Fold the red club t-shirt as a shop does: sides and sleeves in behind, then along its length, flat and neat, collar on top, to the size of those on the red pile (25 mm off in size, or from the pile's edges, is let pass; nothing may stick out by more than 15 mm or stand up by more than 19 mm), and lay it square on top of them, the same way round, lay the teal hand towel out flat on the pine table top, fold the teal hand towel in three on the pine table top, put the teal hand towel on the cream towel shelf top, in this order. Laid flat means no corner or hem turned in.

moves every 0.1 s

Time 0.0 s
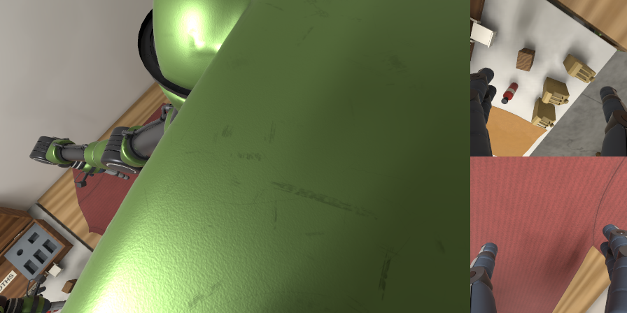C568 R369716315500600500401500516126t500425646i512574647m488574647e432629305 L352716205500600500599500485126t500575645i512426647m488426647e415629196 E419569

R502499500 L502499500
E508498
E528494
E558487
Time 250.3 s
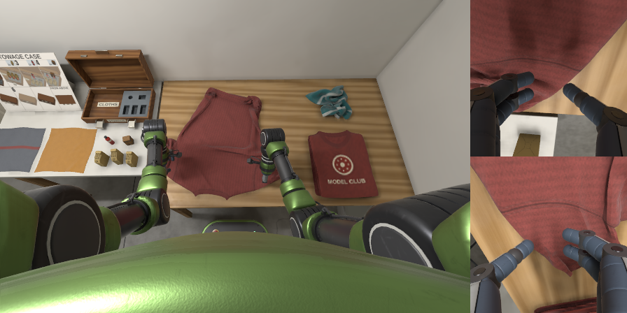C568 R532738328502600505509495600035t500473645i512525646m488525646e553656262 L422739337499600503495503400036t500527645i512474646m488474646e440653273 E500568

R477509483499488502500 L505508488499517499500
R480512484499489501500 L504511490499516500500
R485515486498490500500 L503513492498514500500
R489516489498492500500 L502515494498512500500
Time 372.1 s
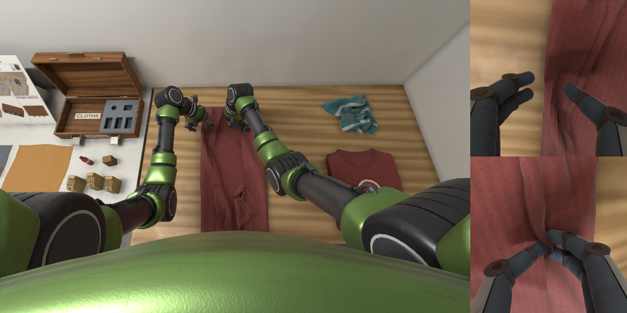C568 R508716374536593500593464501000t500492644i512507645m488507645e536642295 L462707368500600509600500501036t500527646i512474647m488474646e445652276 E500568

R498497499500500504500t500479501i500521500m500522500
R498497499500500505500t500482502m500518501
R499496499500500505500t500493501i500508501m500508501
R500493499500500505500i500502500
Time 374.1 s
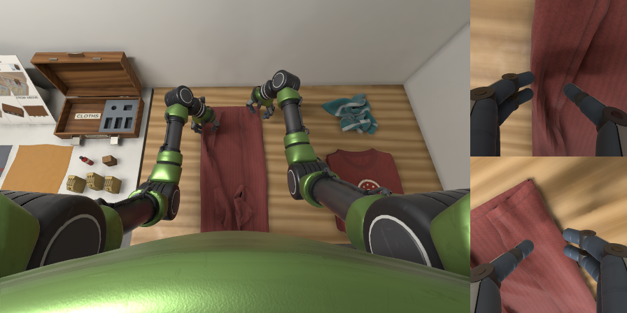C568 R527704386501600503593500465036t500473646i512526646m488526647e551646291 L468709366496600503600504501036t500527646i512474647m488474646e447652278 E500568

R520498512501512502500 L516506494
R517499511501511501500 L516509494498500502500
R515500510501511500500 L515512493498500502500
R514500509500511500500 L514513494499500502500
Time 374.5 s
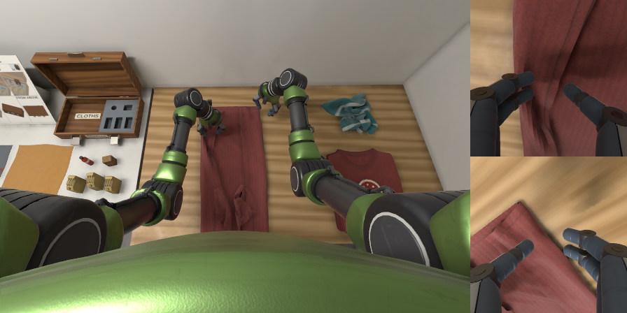C568 R533704390500600504588502452036t500473646i512526646m488526647e553646293 L474712365493600500600507501036t500527646i512474647m488474646e448652278 E500568

R513500509500511500500 L510514495
R512501509500510500500 L505514497
R509501508500509500500 L501512499
R508501508500508500500 L500510499
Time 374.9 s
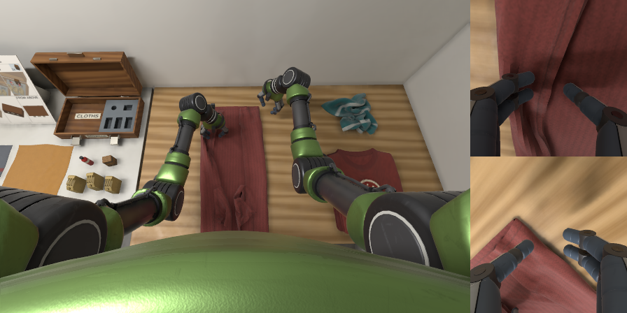C568 R537704394500600503581502442036t500473646i512526646m488526647e554645295 L476717364492600500600508501036t500527646i512474647m488474646e449652278 E500568

R506501506500507500500 L499508499
R505501504501505500500 L500506499
R502500501501503500500
L500501499
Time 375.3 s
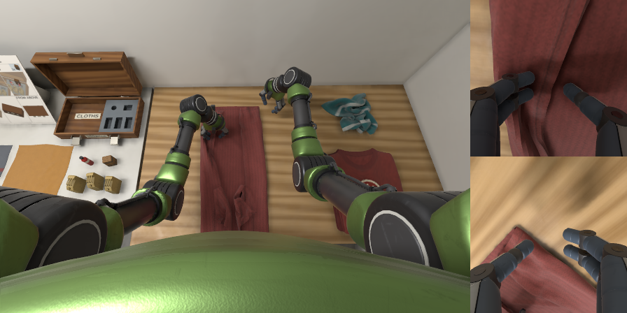C568 R539705396500600504578502437036t500473646i512526646m488526647e554644296 L476719364492600500600508501036t500527646i512474647m488474646e449651278 E500568

R500499499
hold
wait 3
L501499499t500495500i500506500m500504500
L503499499
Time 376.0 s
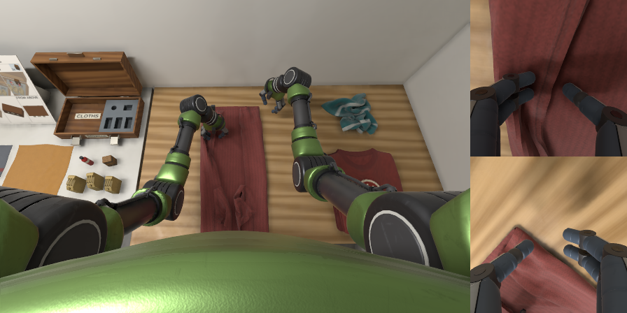C568 R539705396500600504577502437036t500473646i512526646m488526647e554644296 L476719364492600500600508501032t500525646i512477647m488475646e449652278 E500568

L504499499t500495500i500506500m500504500
L504499499t500495500i500506500m500504500
L504499499t500495500i500506500m500504500
L504499500t500495500i500506500m500504500
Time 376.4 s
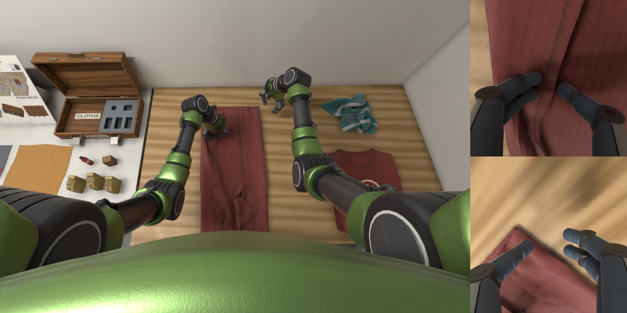C568 R539705396500600504577502437036t500473646i512526646m488526647e554644296 L477719364492600500600508501020t500519646i512483647m488480646e450651278 E500568

Lt500495500i500506499m500504500
L502500499t500495500i500506499m500504500
Lt500495500i500506500m500504500
L501499499t500495500i500505500m500504500
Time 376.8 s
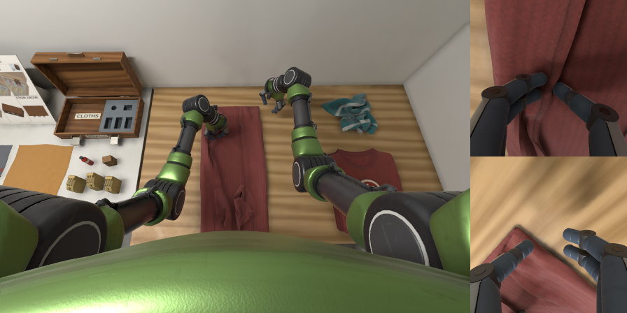C568 R539705396500600504577502437036t500473646i512526646m488526647e554644296 L478719364492600500600508501009t500513646i512489647m488484646e450651279 E500568

Lt500495500i500505500m500505500
Lt500495500i500506500m500505500
Lt500494500i500506500m500505500
L500500499t500494500i500506500m500505500
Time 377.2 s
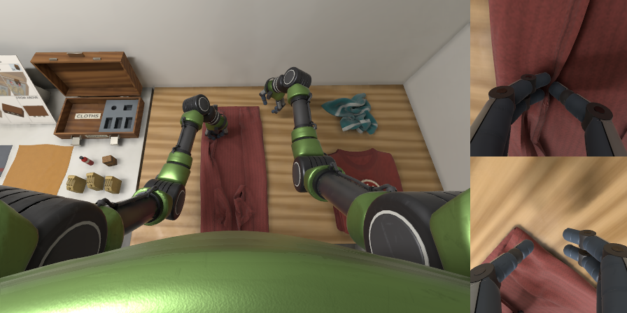C568 R539705396500600504577502437036t500473646i512526646m488526647e554644296 L478719364492600500600508501000t500508646i512494648m488489647e450651279 E500568

Lt500494499i500506499m500506500
Lt500493499m500506500
Lt500497498i500504498m500507499
Lm500508499
